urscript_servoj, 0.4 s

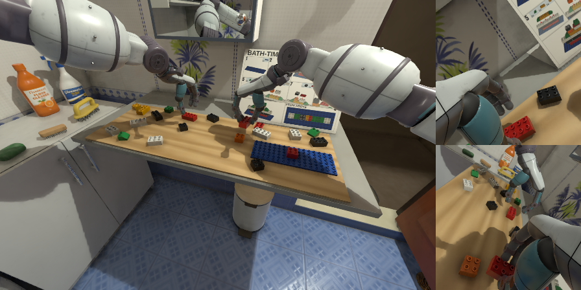R joints 123 30 -77 83 97 -63 -19, 849 25 72, 1 3 -100, 35 94 3, 25, tips 22 32 153, 34 78 154, 10 78 155. L joints -18 137 41 90 98 -32 29, 906 277 71, 4 -1 -100, -97 26 -4, 54, tips 22 -21 153, 34 -96 155, 9 -95 155. Torso joints 277. Base. Head 11 38. Camera 264 16 389, 77 16 -61, 20 -98 0
servoj([2.1402, 0.5188, -1.3499, 1.4461, 1.6958, -1.1061, -0.3300]) # right
rq_move(201) # right
set_thumb([0.022, 0.032, 0.153]) # right
set_index([0.034, 0.078, 0.154]) # right
set_middle([0.010, 0.078, 0.155]) # right
servoj([-0.3101, 2.3997, 0.7129, 1.5711, 1.7072, -0.5665, 0.5100]) # left
rq_move(139) # left
set_thumb([0.022, -0.021, 0.153]) # left
set_index([0.034, -0.096, 0.155]) # left
set_middle([0.009, -0.095, 0.155]) # left
set_torso([0.277])
set_base([0.000, 0.000, 0.0000])
set_head([0.1977, 0.6602])

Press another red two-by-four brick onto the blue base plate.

servoj([2.2017, 0.6771, -1.4412, 1.7493, 1.3642, -1.0419, 0.3565]) # right
rq_move(233) # right
set_thumb([0.025, 0.067, 0.141]) # right
set_index([0.032, 0.060, 0.149]) # right
set_middle([0.008, 0.060, 0.147]) # right
servoj([-0.3086, 2.3998, 0.7127, 1.5710, 1.7070, -0.5677, 0.5101]) # left
rq_move(138) # left
set_thumb([0.022, -0.020, 0.153]) # left
set_index([0.034, -0.095, 0.155]) # left
